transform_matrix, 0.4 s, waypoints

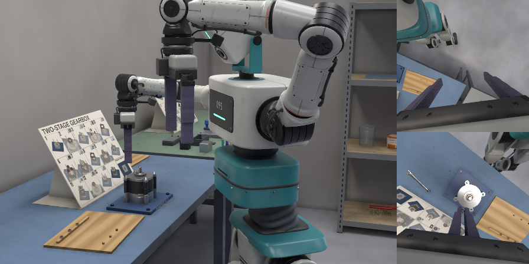R 351 -368 1004, 1 0 -100, 14 99 0, 9. L 337 284 1225, 0 0 -100, 0 100 0, 128. Base. Camera 610 1371 1450, -27 -94 -20, -96 28 0
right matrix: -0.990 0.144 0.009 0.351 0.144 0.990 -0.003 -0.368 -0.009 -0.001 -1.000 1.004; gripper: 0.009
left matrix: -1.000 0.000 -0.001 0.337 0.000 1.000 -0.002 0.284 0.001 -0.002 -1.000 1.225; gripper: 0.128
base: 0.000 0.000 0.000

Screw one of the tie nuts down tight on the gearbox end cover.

right matrix: -0.997 0.072 0.001 0.325 0.072 0.997 -0.004 -0.394 -0.001 -0.004 -1.000 0.982; gripper: 0.000
left matrix: -1.000 0.000 0.000 0.337 0.000 1.000 0.000 0.284 0.000 0.000 -1.000 1.225
